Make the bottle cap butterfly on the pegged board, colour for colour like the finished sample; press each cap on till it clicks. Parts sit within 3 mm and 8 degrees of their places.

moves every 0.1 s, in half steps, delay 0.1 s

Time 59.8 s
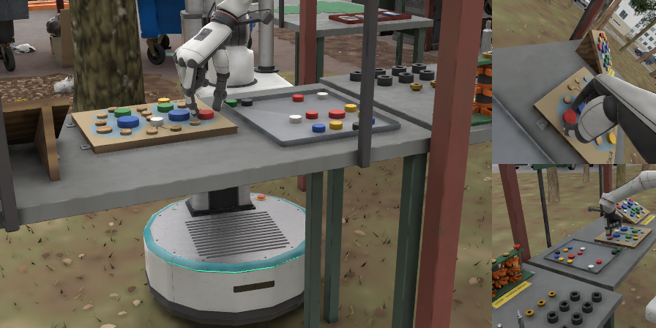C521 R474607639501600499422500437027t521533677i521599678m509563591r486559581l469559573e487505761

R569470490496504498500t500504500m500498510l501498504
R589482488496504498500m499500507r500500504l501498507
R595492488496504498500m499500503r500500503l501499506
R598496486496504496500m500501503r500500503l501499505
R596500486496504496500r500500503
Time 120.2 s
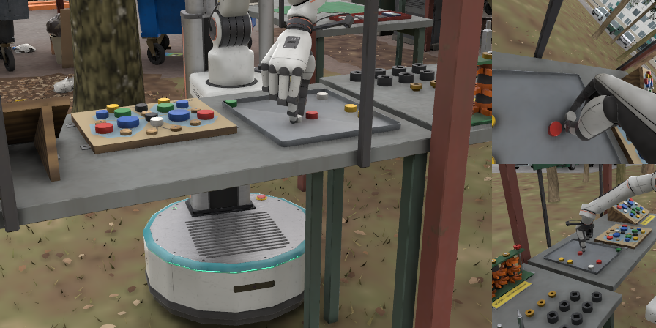C521 R527614641500600500464500407011t521542676i522588678m509562602r486557591l470555582e498507760

R496466504500506500500m500500495r500500496l501501496
R484448505500512500500t501508499m500500496r500500496
R467438507500518500500m500500496r500501496l500501497
R443448511500520500500m500500496r500501496l500501497
R420468515500520500500m500500496r499501496l500501497
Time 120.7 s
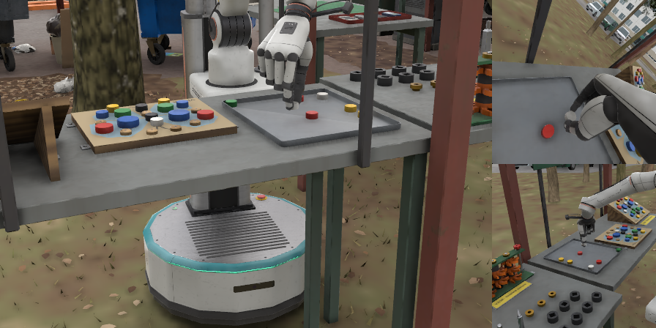C521 R523602642500600499454500411011t521542677i522588678m509562595r486557585l470557576e496504765

R410486518502520500500m500500496r499501497l500501497
R408494518502520500500
R406500518500520502500m500502498r500502498l500501498
R408500518500520502500
R408498520500520502500
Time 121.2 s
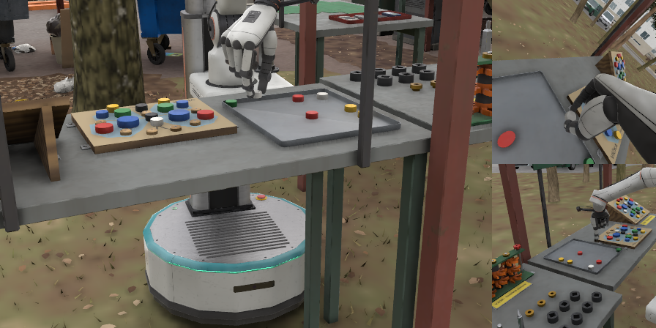C521 R498600646501600500438500421012t521542677i522588678m510563590r486559580l469559573e490502771

R406500520500520502500m500501499r499502499
R410500518500518502500
R412504517502520502500
R423512513502520502500
R437520513500518502500
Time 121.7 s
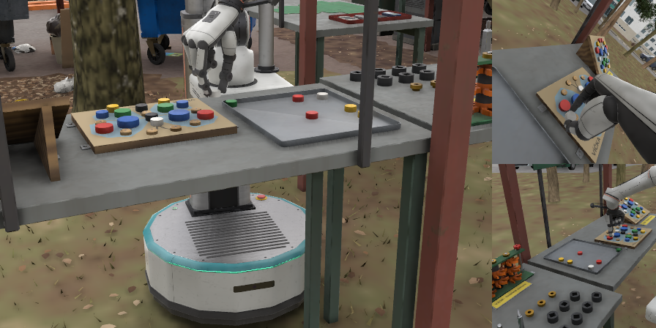C521 R474601651501600500425501434013t521542677i522588678m510564589r485561579l469559572e486501773

R463524509500516502500
R486524505500514502500
R496518502
hold
R500500502500502500500
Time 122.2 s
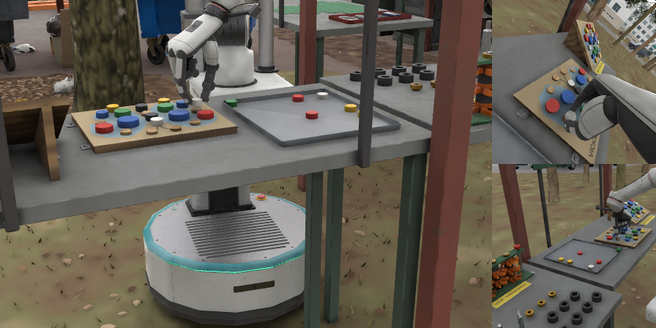C521 R466606652500600500418500443013t521542677i522588678m510564589r485561579l469559572e485502771

hold
hold
hold
R500504498
R498510498
R498514498
